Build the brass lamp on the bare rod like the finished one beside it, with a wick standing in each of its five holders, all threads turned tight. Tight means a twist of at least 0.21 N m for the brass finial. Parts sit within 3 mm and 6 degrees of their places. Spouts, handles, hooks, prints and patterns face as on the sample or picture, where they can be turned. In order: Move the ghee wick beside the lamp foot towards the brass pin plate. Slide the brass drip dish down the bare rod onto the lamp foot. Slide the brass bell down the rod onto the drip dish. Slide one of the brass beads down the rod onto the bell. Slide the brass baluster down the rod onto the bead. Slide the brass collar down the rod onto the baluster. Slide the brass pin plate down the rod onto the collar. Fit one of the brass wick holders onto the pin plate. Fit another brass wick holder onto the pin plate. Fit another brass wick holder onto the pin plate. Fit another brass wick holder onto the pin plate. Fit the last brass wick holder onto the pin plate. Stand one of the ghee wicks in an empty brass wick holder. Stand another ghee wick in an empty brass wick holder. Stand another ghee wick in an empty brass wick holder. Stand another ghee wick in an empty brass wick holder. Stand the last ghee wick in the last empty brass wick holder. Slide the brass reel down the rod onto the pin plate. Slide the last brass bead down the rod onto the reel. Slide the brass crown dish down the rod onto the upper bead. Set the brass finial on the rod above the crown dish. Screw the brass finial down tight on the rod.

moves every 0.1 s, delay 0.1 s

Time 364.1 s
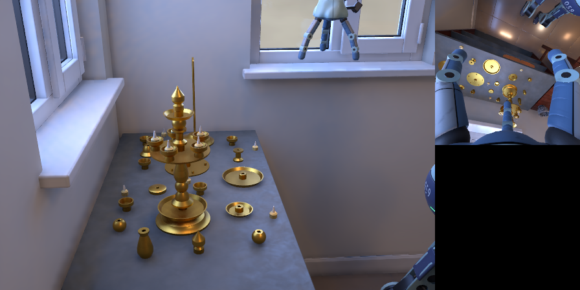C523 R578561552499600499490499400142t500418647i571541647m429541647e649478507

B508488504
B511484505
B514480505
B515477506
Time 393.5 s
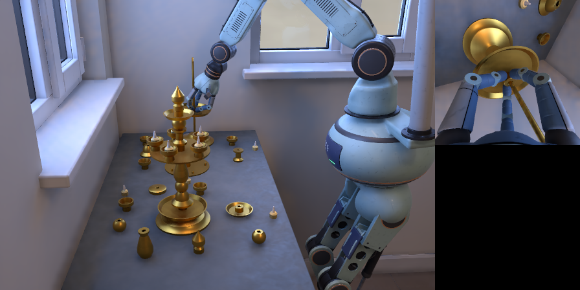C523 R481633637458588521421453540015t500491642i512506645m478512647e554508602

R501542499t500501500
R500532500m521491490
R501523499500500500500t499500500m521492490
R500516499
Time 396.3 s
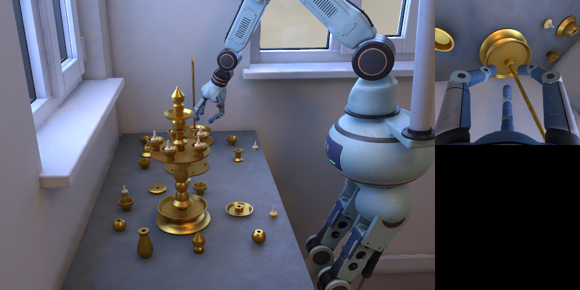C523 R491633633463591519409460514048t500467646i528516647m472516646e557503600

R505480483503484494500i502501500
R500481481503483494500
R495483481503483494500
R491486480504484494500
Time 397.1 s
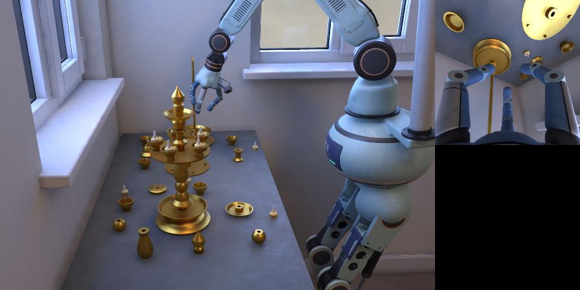C523 R487620617471595514408477467052t500466646i529517647m470517646e561498592

R482495484503484494500
R481497486503483494500
R480500488502483495500
R479502490502483495500
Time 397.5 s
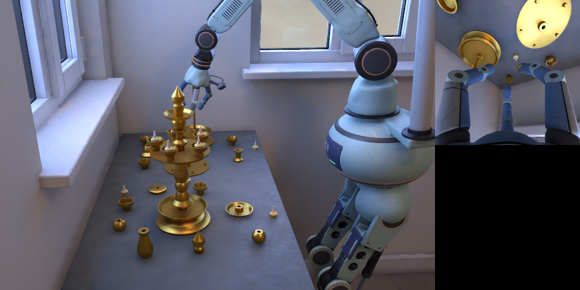C523 R478619610478597511420488441052t500466646i529517647m470517646e556502589

R479503491502484495500
R478505492501483495500
R477507494501483495500
R477509496501483496500
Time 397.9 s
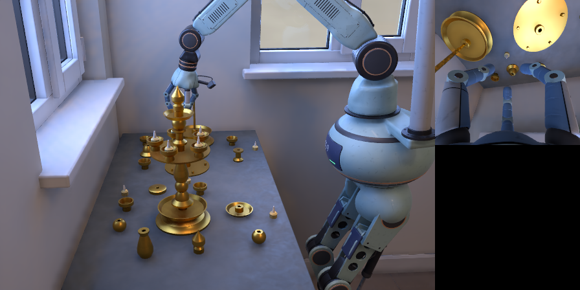C523 R468621606483598508438496422052t500466646i529517647m470517646e549510588

R477510498501483496500
R478511499501483496500
R478513500501483496500
R477515501501483496500
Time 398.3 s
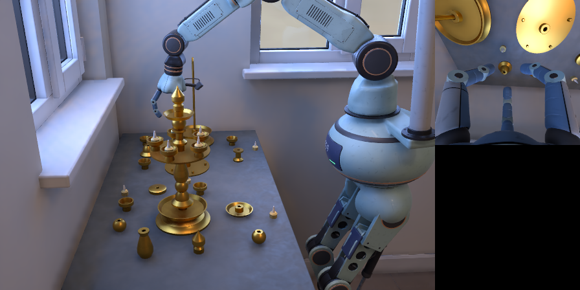C523 R460625606487599506457500410052t500466646i529517647m470517646e542518589

R477517502500483496500
R478519503500483497500
R479522504500483497500
R481525504499483497500
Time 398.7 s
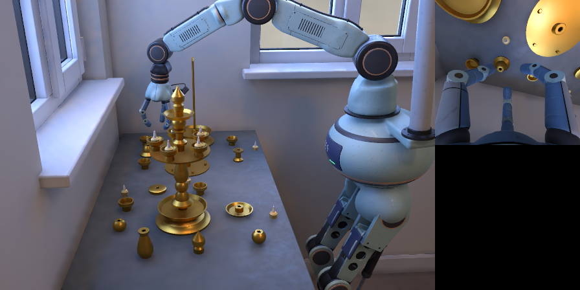C523 R450632606492600503482502402052t500466646i529517647m470517646e534533591

R482528504499484497500
R487526504500486498500
R492523504500489498500
R496513503
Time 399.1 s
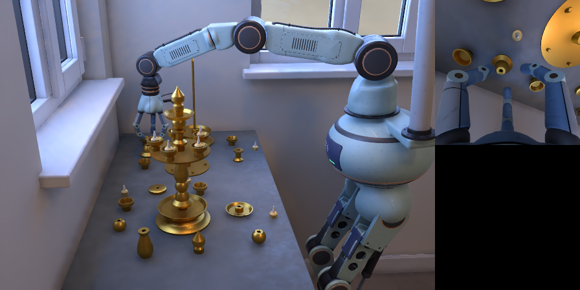C523 R443644608497600501505501400052t500466646i529517647m470517646e528555593

R498506501
R499500500500500501500
hold
hold
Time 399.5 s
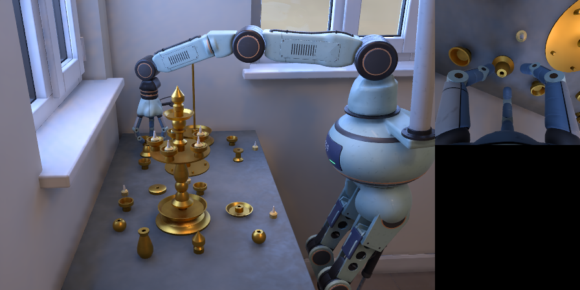C523 R443646608497600501508501400052t500466646i529517647m470517646e528562593

hold
R498507501
R497515501500500501500
R498520501
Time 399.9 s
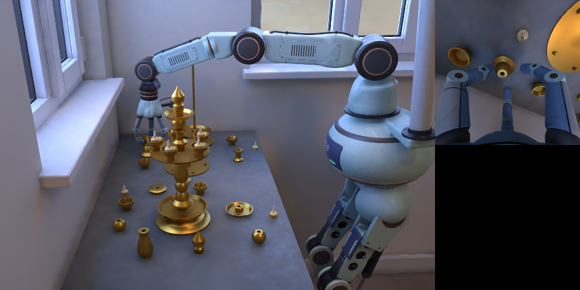C523 R442648609497600501508501400052t500466646i529517647m470517646e527564594

R498519500
R499517500
R499512500
R500506500
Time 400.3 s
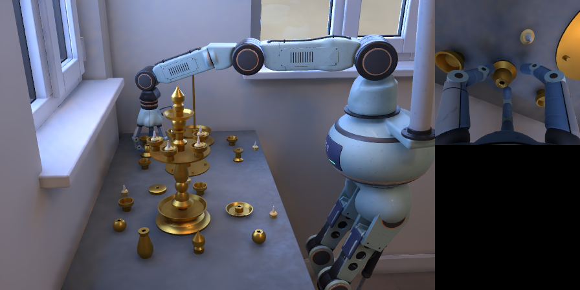C523 R442656609496600501508501400052t500466646i529517647m470517646e527574594

hold
R500500500
Rt500504500i496498500m504498500
hold
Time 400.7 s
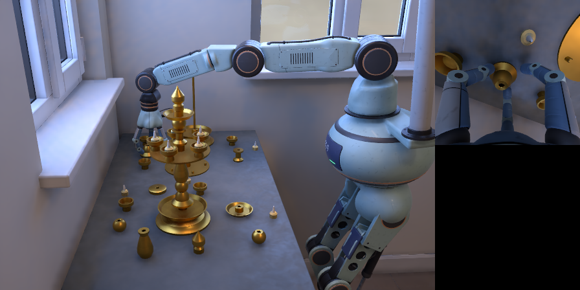C523 R442657609496600501508501400051t500466646i529517647m470517646e527574594

Rt500504500i496498500m504498500
Rt500504500i496497500m504498500
Rt500504500i496498500m501500500
Rt500501500i497498499m503498499
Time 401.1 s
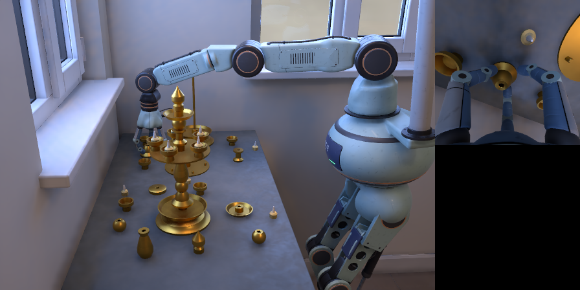C523 R442657609496600501508501400041t500472646i524514647m474515647e527574594

Rt500507497i490494495m512493495
Rt500514494i483490491m520488490
Rt500516493i482490490m522487489
Rt500517493i487493493m520484489
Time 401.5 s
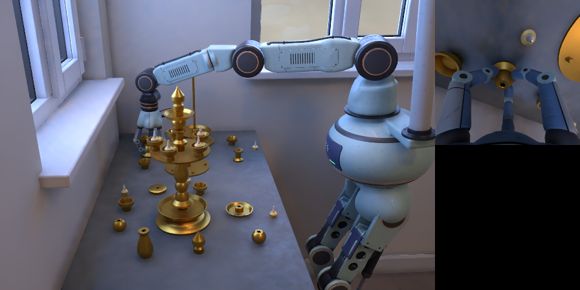C523 R442657609496600501508501400029t500474645i513507641m479516645e527574594

Rt500515494i492496497m516485492
Rt500512496i496498499m511486494
hold
Ri495498498m511485494
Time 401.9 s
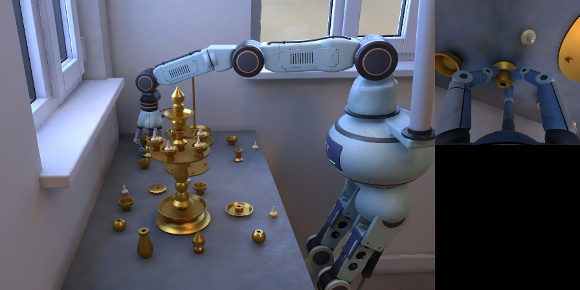C523 R442657609496600501508501400028t500474646i513507642m479516646e527574594

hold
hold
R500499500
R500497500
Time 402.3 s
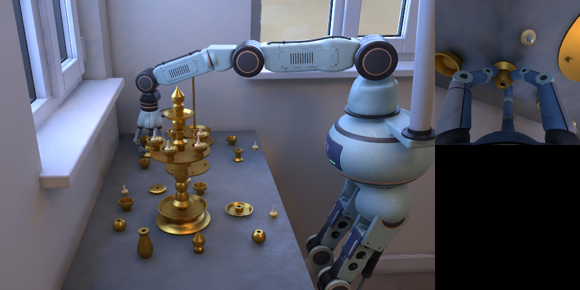C523 R442657609496600501508501400029t500474646i512507642m478515646e527574594

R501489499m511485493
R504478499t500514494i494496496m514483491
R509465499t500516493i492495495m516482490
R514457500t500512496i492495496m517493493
